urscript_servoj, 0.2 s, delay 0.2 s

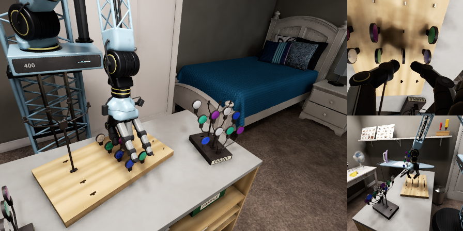R joints -35 38 -16 124 4 15 3, 579 160 111, 11 -12 -99, 96 27 8, 22, tips 0 -23 176, 30 124 157, 0 22 178, -30 124 158. Torso joints 654. Base. Camera 1136 -12 573, -70 50 -51, 53 84 9
servoj([-0.6132, 0.6650, -0.2793, 2.1681, 0.0703, 0.2682, 0.0572])
rq_move(218)
set_thumb([0.000, -0.023, 0.176])
set_index([0.030, 0.124, 0.157])
set_middle([0.000, 0.022, 0.178])
set_ring([-0.030, 0.124, 0.158])
set_torso([0.654])
set_base([0.000, 0.000, 0.0000])

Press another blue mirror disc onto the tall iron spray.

servoj([-0.5882, 0.7289, -0.2530, 2.1626, 0.0763, 0.2082, 0.0498])
set_ring([-0.030, 0.125, 0.157])
set_base([0.000, 0.000, 0.0001])
